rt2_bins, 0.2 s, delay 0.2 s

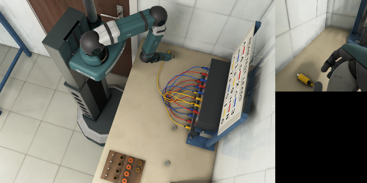R 315 384 869, -14 57 -81, 97 24 0, 14, tips 17 26 106, 17 68 107, 6 44 74. Base. Camera 575 -499 2420, -18 33 -93, 88 47 -1

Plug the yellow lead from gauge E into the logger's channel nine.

0 128 128 128 128 128 128 217 128 128 128 128 128 128 128 128 128 128 128 128
